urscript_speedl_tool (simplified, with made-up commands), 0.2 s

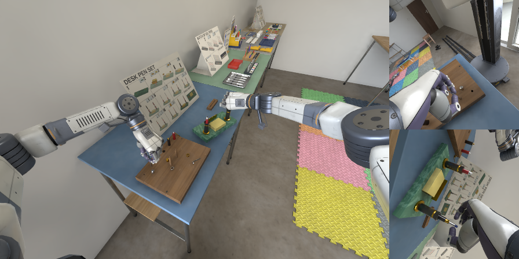R 170 436 661, -7 38 92, -99 10 -12, 10, tips 18 29 106, 18 65 108, 6 44 74, -10 40 66, -21 39 60. L -170 507 356, -8 99 -12, -83 0 55, 0, tips 18 -36 106, 19 -52 108, 7 -44 70, -10 -40 62, -21 -40 56. Head 12 44. Camera 1347, 0 69 72, 100 0 0

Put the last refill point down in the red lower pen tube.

right: speedl(in_tool([0.000, 0.000, 0.000, 0.00, 0.00, 0.00]), a=5)
right: rq_move(226)
right: set_thumb([0.000, 0.000, 0.000])
right: set_index([0.000, 0.000, 0.000])
right: set_middle([0.000, 0.000, 0.000])
right: set_ring([0.000, 0.000, 0.000])
right: set_little([0.000, 0.000, 0.000])
left: speedl(in_tool([0.000, 0.000, 0.000, 0.00, 0.00, 0.00]), a=5)
left: rq_move(253)
left: set_thumb([-0.004, 0.013, 0.004])
left: set_index([-0.004, -0.013, 0.000])
left: set_middle([0.000, 0.000, -0.009])
left: set_ring([0.000, -0.005, -0.004])
left: set_little([-0.002, 0.001, -0.008])
set_head([0.00, 0.00])
